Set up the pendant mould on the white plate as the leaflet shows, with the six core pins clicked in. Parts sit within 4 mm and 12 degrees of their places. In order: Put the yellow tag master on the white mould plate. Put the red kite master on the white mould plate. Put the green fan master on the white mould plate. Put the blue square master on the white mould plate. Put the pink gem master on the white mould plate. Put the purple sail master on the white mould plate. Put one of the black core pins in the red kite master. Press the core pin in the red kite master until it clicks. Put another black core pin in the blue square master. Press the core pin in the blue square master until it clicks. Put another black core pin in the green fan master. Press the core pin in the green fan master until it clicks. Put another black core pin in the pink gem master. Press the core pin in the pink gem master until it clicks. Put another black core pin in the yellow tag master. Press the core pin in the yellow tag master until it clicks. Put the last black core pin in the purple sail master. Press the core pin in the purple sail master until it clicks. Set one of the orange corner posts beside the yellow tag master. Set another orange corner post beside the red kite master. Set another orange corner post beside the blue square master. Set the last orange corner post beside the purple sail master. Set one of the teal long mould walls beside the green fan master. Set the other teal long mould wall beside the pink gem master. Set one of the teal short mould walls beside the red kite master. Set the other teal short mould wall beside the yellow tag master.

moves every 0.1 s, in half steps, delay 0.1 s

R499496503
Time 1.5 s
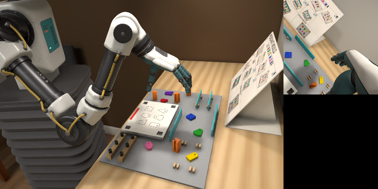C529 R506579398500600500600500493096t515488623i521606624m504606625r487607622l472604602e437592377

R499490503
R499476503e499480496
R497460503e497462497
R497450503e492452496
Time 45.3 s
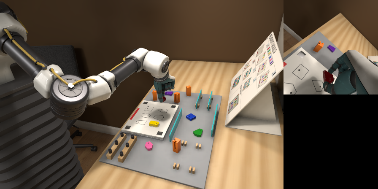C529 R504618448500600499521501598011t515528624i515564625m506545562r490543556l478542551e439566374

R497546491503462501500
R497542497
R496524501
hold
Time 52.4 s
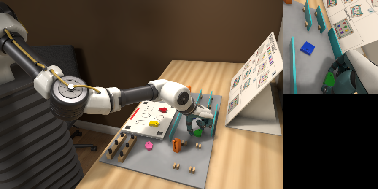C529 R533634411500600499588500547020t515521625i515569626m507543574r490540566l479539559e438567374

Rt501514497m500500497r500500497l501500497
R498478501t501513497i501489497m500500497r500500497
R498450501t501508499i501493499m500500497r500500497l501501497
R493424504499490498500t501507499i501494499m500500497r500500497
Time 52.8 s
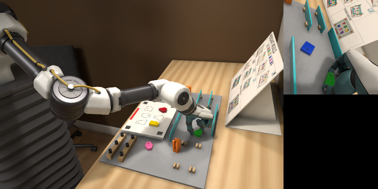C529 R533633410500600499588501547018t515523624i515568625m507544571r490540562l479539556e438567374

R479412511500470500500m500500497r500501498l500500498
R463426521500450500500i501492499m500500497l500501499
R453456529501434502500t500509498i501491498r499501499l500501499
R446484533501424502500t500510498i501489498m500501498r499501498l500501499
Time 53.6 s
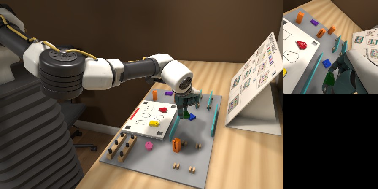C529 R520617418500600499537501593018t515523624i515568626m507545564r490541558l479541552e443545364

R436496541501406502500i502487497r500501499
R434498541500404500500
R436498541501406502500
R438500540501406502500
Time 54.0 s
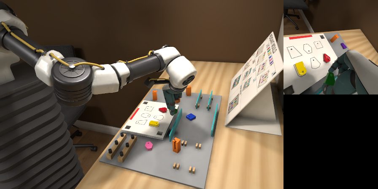C529 R509617426501600499475501597018t515523624i515568625m507545563r490542556l478542551e445556373

R446516535501418502500
R456538527501436502500
R472548518501462502500
R486544509t501512497i502489497
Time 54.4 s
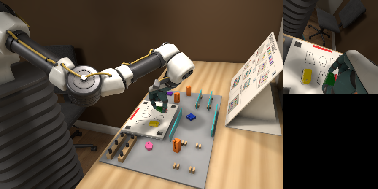C529 R498621432500600500428500569018t515523624i515568626m507545563r490543556l478542551e446567388

R494526502t500508498i501493498
R496510499t500506499i501494499m500500501r500500501l500499501
hold
Rm500500502r500500502l501499502
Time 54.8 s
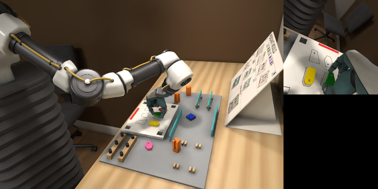C529 R497628433500600500423500564019t515523624i515568625m507545563r490543556l478542551e445570393

R498496501
hold
hold
hold
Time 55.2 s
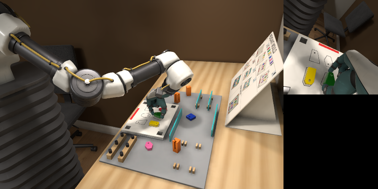C529 R497628433500600500423500564019t515523624i515568626m507545565r490542558l479541553e445570393

R496502499497502499500
R496508499
R496506499499502498500
R496500501
hold
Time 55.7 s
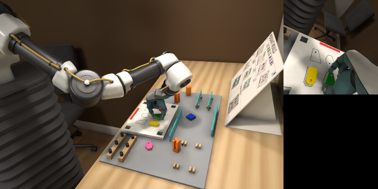C529 R497629433501600500424501565019t515523624i515568626m507545565r490542558l479541553e444571393

hold
Rt501505499i500495499
Rt500502500i500498500
Rt500499500i500501500
Rt500497500i501503500
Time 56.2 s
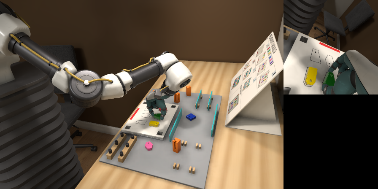C529 R497629433501600500424501565019t515522624i515569626m507545565r490542558l479541553e444571392

Rt500495500i500505500
Rt500493500i500508500m500499504r500498503l500499502
Rt500497500i500506500m500500506r500498504l500500503
Rm499499507r500500504l500499503
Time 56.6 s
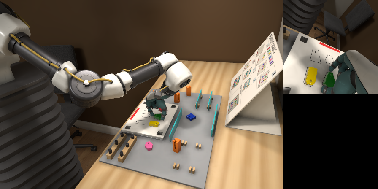C529 R497629433501600500424501565027t515517624i515574626m507544566r490542559l479541553e444571392

Ri500500499r500501503l500500503
Rm500500503r500500502
Rr500500502l500500502
Rm500500501
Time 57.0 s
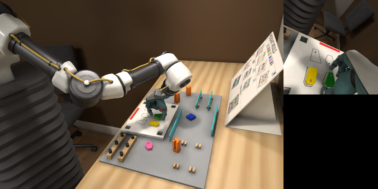C529 R497629433501600500424501565029t515516624i515577625m506544574r490541564l478540558e444571392

Rr500499502
Rl500500501
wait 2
R498464501500502500500l501499501
R504434501500510500500
R525428500500540500500
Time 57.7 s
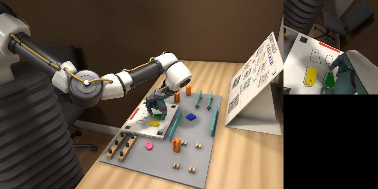C529 R497628433501600500424501565029t515517624i515577625m506544574r490540566l478540559e444570391

R545452502500574500500
R560476503500596500500
R565492504500602500500
R566500503502604499500
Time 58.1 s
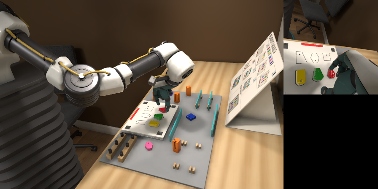C529 R505618433500600499457501590029t515517624i515577625m506544574r490540566l479539560e446562381

R565502504502602499500
R565500505501604497500
R565500505499602498500
R563500504499598498500
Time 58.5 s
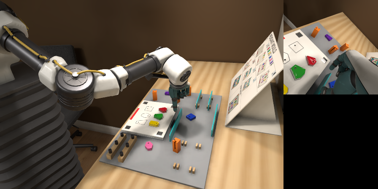C529 R518618434499600499526501597029t515517624i515577625m506544574r490540566l479539560e443561375

R559502506499590498500
R546500506499574496500
R534500506499556496500
R518498502499532498500
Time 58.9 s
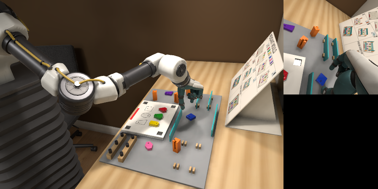C529 R530619434499600500576501565029t515517624i515577625m506544574r490540566l479539560e441569381

hold
hold
hold
hold
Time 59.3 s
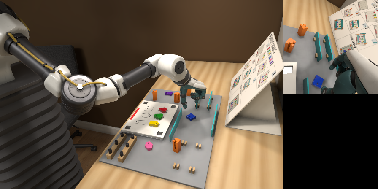C529 R532619435499600500584501553029t515517624i515577625m506544574r490540566l479539560e440571385

R497518499i500501500
R497540499499498498500t500505500i500496500m500500499r500500499l500500499
R496556499t500503500i500497500m500500501r499500500l500500499
R496556501t500505499i500496500m500500499
